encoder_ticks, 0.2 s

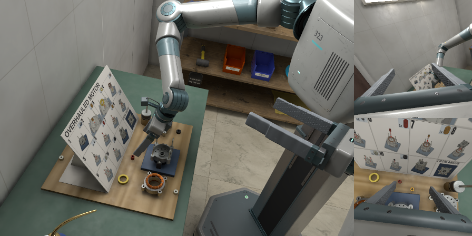R joints 69 38 -107 110 -139 80 119, 570 -230 883, 33 -21 -92, -53 -85 0, 115. L joints 29 27 24 143 -85 85 -15, 460 189 1391, 48 -87 -7, -85 -45 -27, 128. Torso joints 877. Base. Camera 840 541 1783, -34 -65 -68, -93 35 13
2836,2476,830,3304,468,2953,3396,115,2380,2354,2321,3680,1084,3010,1875,128,877,0,0,2048

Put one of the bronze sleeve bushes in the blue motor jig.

2827,2471,830,3292,463,2949,3401,75,2381,2354,2321,3680,1085,3011,1875,128,877,0,0,2048
